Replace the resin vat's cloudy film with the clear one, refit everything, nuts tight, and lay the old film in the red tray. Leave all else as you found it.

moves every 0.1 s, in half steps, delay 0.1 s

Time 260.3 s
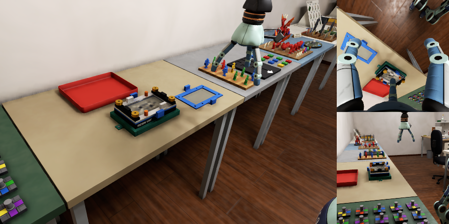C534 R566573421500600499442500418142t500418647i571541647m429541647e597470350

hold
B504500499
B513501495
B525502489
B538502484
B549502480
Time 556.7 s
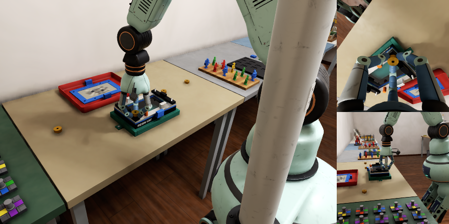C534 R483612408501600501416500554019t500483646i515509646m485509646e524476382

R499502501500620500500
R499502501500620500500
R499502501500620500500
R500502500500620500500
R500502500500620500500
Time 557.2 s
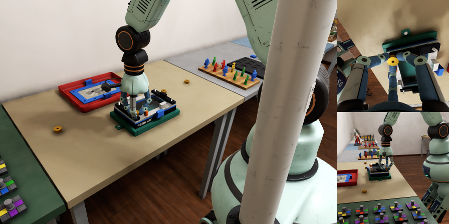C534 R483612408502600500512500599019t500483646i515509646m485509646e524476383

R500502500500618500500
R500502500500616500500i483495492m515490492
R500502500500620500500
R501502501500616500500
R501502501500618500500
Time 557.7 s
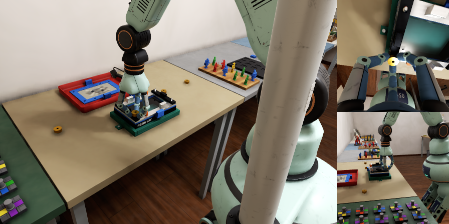C534 R483612408502600498595499532019t500483646i515510646m484509646e524477383

R500502500500612500500
R500502500500566500500
R501502499500524500500
hold
Ri485493492m517491491
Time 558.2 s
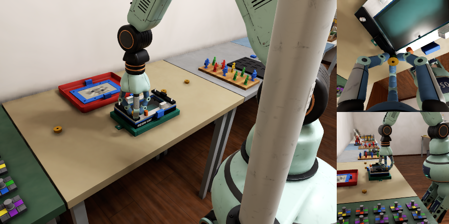C534 R483612408501600498595499469019t500483646i514510646m484509646e524476383

Rt500508496i488495494m513493493
R500500497500498500500t500503499i496498498m504497498
R500498497503488500500t500499500i501501500m499500500
R501498499503446500500t500497500i502502500m497502500
R501498499500404500500t500497500i502502500m497502500
R500498500500388500500
R499500501500384500500i502500500
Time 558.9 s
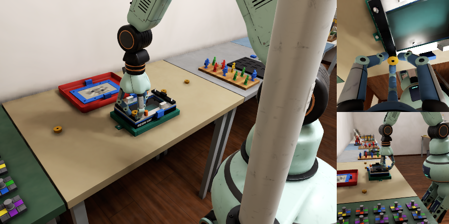C534 R483611408501600499600499507026t500480646i517512646m481510646e524476383

R500500500500382500500t500499500i502500500m499501500
R500500500500382500500t500498500
R500500500500382500500i502500500
R500500500499382501500
R500500500499384501500
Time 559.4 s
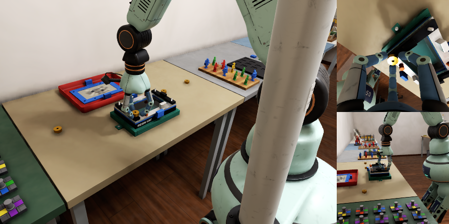C534 R483611408501600499526500597030t500477646i520512646m480511646e524476383

R500500500500386500500
R500500500500382500500
R500500500500382500500
R500500500500382500500
R500500500500384500500
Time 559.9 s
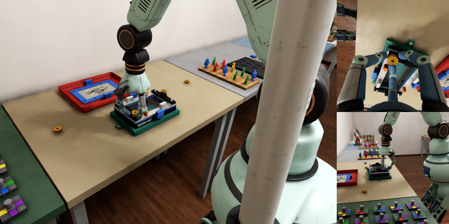C534 R483611408501600499433501574031t500477646i520512646m480511646e524476383

R500500500500384500500
R500500500500382500500
R500500500500382500500
R500500500500384500500
R500500500500384500500
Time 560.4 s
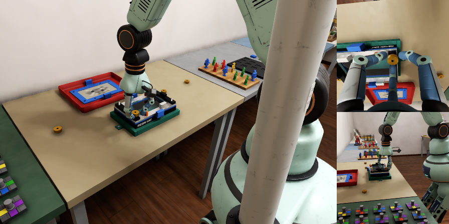C534 R483611408501600499404501472031t500477646i520512646m480511646e524476383

R500500500500382500500
R500500500500382500500
R500500500500382500500
R500500500500384500500
R500500500500382500500
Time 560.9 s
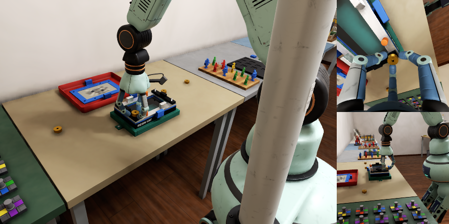C534 R483611408501600499493500400031t500477646i520512646m480511646e524476383

R500500500499382501500
R500500500499390501500
R500500500501432501500
hold
R500500500500496500500
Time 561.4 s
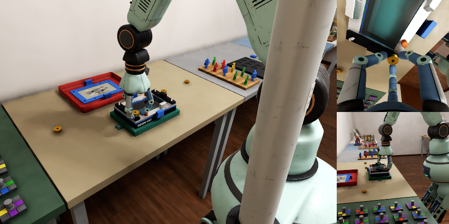C534 R483611408501600499570499429031t500477646i520512646m480511646e525476383

hold
hold
R500500500500502500500t500504500i497498500m504498500
R500502500500504500500
R500502500500504500500t500504500i497498500m504498500
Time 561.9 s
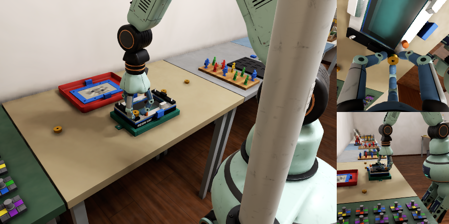C534 R483611408501600499571499430029t500478646i520512646m480511646e525476383

R500500500t500504500i496498500m504498500
R500500500500502500500t500504500m500501500
R500500500500512500500t500501500i499500500m501499499
R500500500500552500500t500504498i495497497m507496497
R500500500500594500500t500507496i491495495m511493495
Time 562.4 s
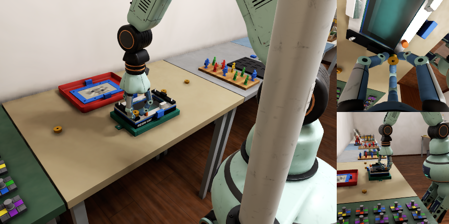C534 R483611408501600499567499426023t500482647i517510647m483510647e524476383

R500500500500614500500t500508496i490495495
R500500500500616500500t500508496i489495495m511493495
R501500499499618499500t500509496i487494494m512493494
R501500499499616499500t500510495i487494493
R500500500500616500500
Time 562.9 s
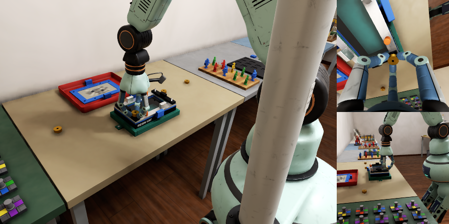C534 R483611408501600499472499404020t500482646i516509646m485508646e524476383

R501500499500616500500
R501500499500616500500
R499500499500616500500
R499500499499616499500
R499500499499616499500
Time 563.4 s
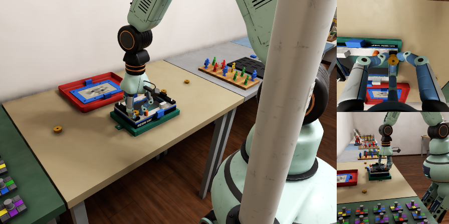C534 R483612408501600500402500483020t500482646i516509646m485508646e524476383

R499500499500618500500
R499500499500618500500
R499500499500616500500
R499500499500618500500
R497500500500616500500
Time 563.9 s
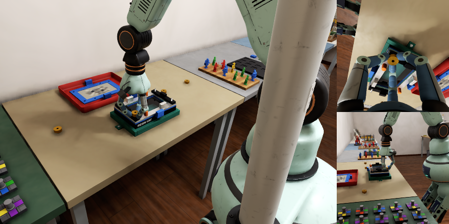C534 R483612408501600499450501586020t500483646i516509646m485508646e524476383

R499500501500618500500
R499500501501616501500
R499500501501618501500
R499500501500618500500
R499500501500616500500
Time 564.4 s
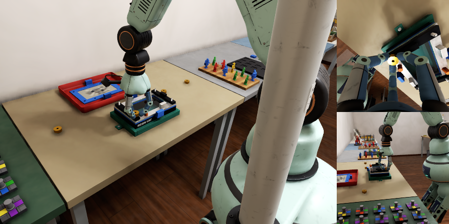C534 R483612408501600500546500589020t500483646i516509646m485508646e524476383

R499500501500618500500
R499500501500616500500
R499500501500618500500
R500500500500608500500
R501500501500570500500
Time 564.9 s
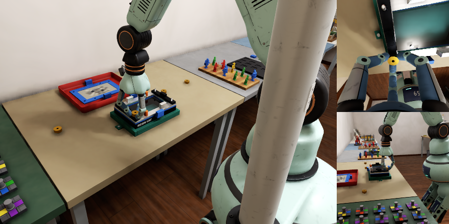C534 R483612408501600499600499499020t500483646i516509646m485509646e524476383

hold
R501500501500504500500
hold
Rt500507497i491495496m510495495
R500498500500496500500t500502499i497498499m503498499
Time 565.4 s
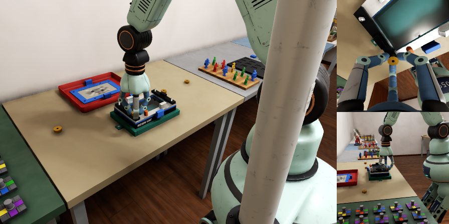C534 R483612408501600499594499467020t500483646i516509645m485508646e524476383

R500498500500488500500t500499500i501501500m499501500
R501500501501448501500t500497500i502502500m497502500
R501500501501404501500t500497500i502501500
R500500500500386500500
R500500500500384500500m498501500
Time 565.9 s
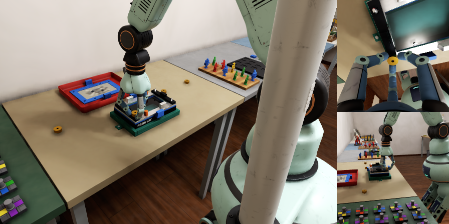C534 R483611408500600499599500517026t500479646i518511646m482510646e524476383

R500500500500382500500t500499500i501501500
R500500500500380500500t500498500i501501500m499501500
R500500500500382500500i501501500m499501500
R500500500501384501500
R500500500501384501500
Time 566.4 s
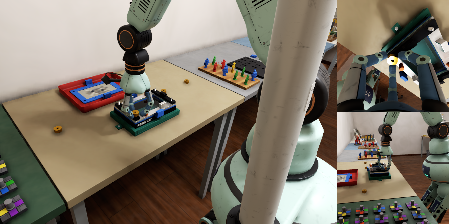C534 R483611408501600499538500593030t500477646i519511646m480511646e524476383

R500500500500384500500
R500500500500382500500
R500500500500382500500
R500500500500382500500
R500500500500382500500
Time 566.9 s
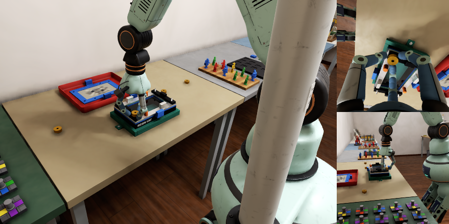C534 R483611408500600500433501574031t500477646i520512646m480512646e524476383

R500500500500380500500
R500500500500382500500
R500500500500382500500
R500500500500384500500
R500500500500382500500t500500501
